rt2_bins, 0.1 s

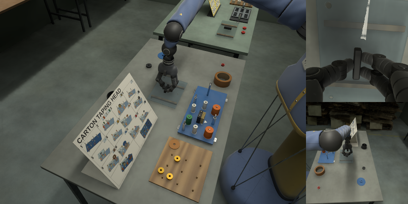R 752 -183 44, 0 0 -100, -95 32 0, 8, tips 0 -16 175, 15 15 178, -15 15 177. Base. Camera 760 756 903, 5 -69 -73, -100 -8 0

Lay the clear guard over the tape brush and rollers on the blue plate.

0 127 129 141 128 128 128 255 128 128 128 128 128 128 128 128 128 128 128 128
